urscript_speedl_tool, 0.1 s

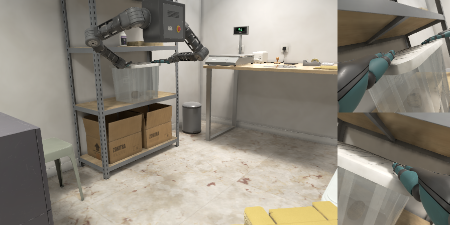R -107 221 2594, -52 85 0, -74 -45 49, 30, tips 56 104 74, 27 143 97, 5 154 101, -16 150 91. L -349 219 2313, 22 80 57, 20 53 -82, 30, tips 56 -104 74, 27 -143 97, 4 -153 101, -17 -145 97. Base. Camera 1101, 0 24 97, 100 2 0

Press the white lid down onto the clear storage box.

speedl(in_tool([0.026, 0.035, -0.066, 0.00, 0.00, 0.00]), a=5) # right
rq_move(177) # right
set_thumb([0.000, 0.000, 0.000]) # right
set_index([0.000, 0.000, 0.000]) # right
set_middle([0.000, 0.000, 0.000]) # right
set_ring([-0.011, -0.019, 0.019]) # right
speedl(in_tool([0.015, -0.027, -0.050, 0.00, 0.00, 0.00]), a=5) # left
rq_move(177) # left
set_thumb([0.000, 0.000, 0.000]) # left
set_index([0.000, 0.000, 0.000]) # left
set_middle([0.000, 0.000, 0.000]) # left
set_ring([0.000, 0.000, 0.000]) # left
set_base([0.000, 0.000, 0.00])
